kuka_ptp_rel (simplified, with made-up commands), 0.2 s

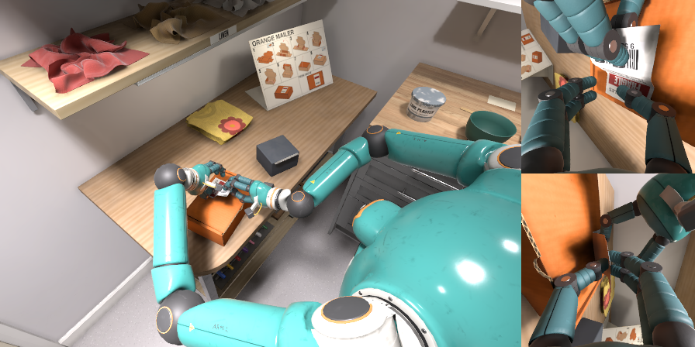R joints 78 20 -85 99 -11 -69 93, 532 143 911, 86 41 -29, 25 13 96, 0, tips 0 -6 145, 12 6 145, -12 6 145. L joints 52 43 -22 84 79 -73 -35, 590 157 897, 28 -61 -74, -35 66 -67, 28, tips 0 21 144, 12 -24 146, -12 -24 147. Torso joints 466. Base. Camera 61 383 1582, 52 -40 -76, -59 -81 2

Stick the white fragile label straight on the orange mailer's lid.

R: SET_thumb({thumb_x 0.0, thumb_y -1.8, thumb_z 0.8})
R: SET_index({index_x 0.0, index_y 2.1, index_z 1.8})
R: SET_middle({middle_x 0.0, middle_y 3.3, middle_z 1.9})
L: GRIP(37.8)
L: SET_thumb({thumb_x 0.0, thumb_y 1.2, thumb_z 1.0})
